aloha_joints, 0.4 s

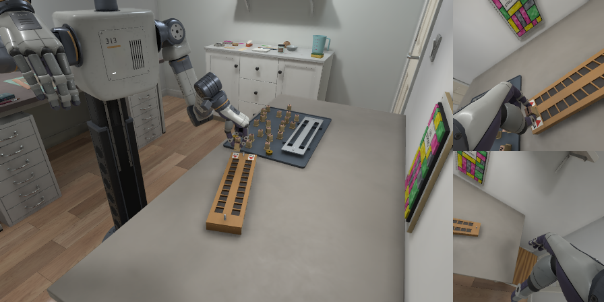R joints 99 74 -63 119 -97 93 -137, 470 -329 1261, 0 0 -100, 100 0 0, 96, tips 15 -12 123, 21 106 124, 4 106 125, -13 107 122, -28 104 102. L joints 14 11 -24 125 -16 -111 48, 474 179 953, 0 0 -100, -84 -54 0, 4, tips 15 -34 124, 15 -62 125, 7 -45 63, -10 -42 56, -22 -42 51. Torso joints 771. Base. Camera 1046 -487 1434, -59 63 -50, 73 69 1
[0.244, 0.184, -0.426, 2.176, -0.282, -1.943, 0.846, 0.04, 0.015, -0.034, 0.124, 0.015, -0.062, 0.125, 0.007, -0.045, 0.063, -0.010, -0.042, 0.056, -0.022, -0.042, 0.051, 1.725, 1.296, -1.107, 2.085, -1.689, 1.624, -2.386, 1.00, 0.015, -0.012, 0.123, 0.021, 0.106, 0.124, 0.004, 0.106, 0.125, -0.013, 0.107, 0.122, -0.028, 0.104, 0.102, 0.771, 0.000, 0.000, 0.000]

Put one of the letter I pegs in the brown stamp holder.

[0.193, 0.177, -0.454, 2.110, -0.316, -1.846, 0.896, 0.00, 0.018, -0.049, 0.119, 0.018, -0.046, 0.119, 0.007, -0.045, 0.063, -0.010, -0.043, 0.056, -0.022, -0.041, 0.051, 1.724, 1.297, -1.107, 2.084, -1.689, 1.622, -2.388, 1.00, 0.015, -0.012, 0.123, 0.021, 0.106, 0.124, 0.004, 0.106, 0.125, -0.013, 0.107, 0.122, -0.028, 0.104, 0.102, 0.771, 0.000, 0.000, 0.000]
